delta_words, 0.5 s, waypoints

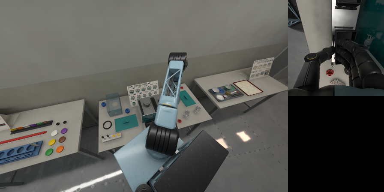R 257 1092 499, -3 100 9, -25 -10 96, 0, tips 0 -12 175, 30 7 178, 0 8 178, -30 9 178. Base. Camera 1157, 0 78 63, 100 0 0

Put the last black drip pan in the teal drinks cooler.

R down 13 cw 1 open 1t500525486i500486493m500487494r500487494
